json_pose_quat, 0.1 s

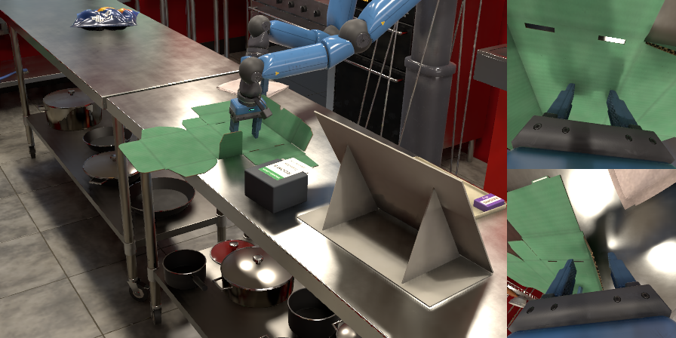R 502 -160 1025, 27 28 -92, -96 10 -25, 60. L 646 26 988, -2 -25 -97, 99 -11 0, 60. Base. Camera 1586 1641 1801, -46 -77 -44, -86 52 0
{"right": {"position": [0.502, -0.160, 1.025], "rotation": [0.198, -0.670, 0.715, 0.008], "gripper": 0.060}, "left": {"position": [0.646, 0.026, 0.988], "rotation": [0.085, 0.738, 0.663, -0.092], "gripper": 0.060}, "base": [0.000, 0.000, 0.000]}

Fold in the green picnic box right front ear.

{"right": {"position": [0.502, -0.163, 1.022], "rotation": [0.196, -0.670, 0.716, 0.012]}, "left": {"position": [0.643, 0.027, 0.973], "rotation": [0.085, 0.739, 0.662, -0.094], "gripper": 0.061}}
